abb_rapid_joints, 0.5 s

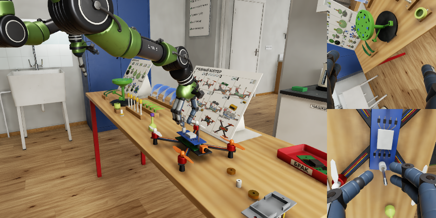R joints -12 17 60 -12 -42 -159, 596 -119 879, -7 2 -100, -100 4 7, 26, tips 0 -22 145, 12 21 147, -12 21 147. L joints 34 0 109 0 -103 0, 482 494 1065, 59 41 -70, -58 -39 -72, 126, tips 0 75 145, 12 -74 147, -12 -74 147. Torso joints 830. Base. Camera 52 -688 1148, 59 76 -27, 79 -62 -1
T_ROB_R: MoveAbsJ [-12.2,16.9,59.6,-11.6,-41.8,-158.9], vmax, fine, tool0;
T_ROB_R: g_MoveTo 25.5;
T_ROB_R: Set_thumb [0.0,-21.7,145.4];
T_ROB_R: Set_index [11.5,20.9,147.1];
T_ROB_R: Set_middle [-11.5,20.8,146.7];
T_ROB_L: MoveAbsJ [34.3,-0.2,109.2,-0.2,-103.1,0.1], vmax, fine, tool0;
T_ROB_L: g_MoveTo 126.1;
T_ROB_L: Set_thumb [0.0,75.2,145.4];
T_ROB_L: Set_index [11.5,-74.1,146.5];
T_ROB_L: Set_middle [-11.5,-74.1,146.5];
Set_torso [829.7];
Set_base [0.0,0.0,0.0];

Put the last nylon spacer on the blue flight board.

T_ROB_R: MoveAbsJ [-7.9,11.6,77.7,-10.1,-54.6,-161.6], vmax, fine, tool0;
T_ROB_R: g_MoveTo 25.7;
T_ROB_R: Set_thumb [0.0,-21.4,145.4];
T_ROB_R: Set_index [11.5,20.8,147.2];
T_ROB_R: Set_middle [-11.5,21.3,146.9];
T_ROB_L: MoveAbsJ [34.2,-0.2,109.2,-0.2,-103.1,0.2], vmax, fine, tool0;
Set_base [0.1,0.0,0.0];
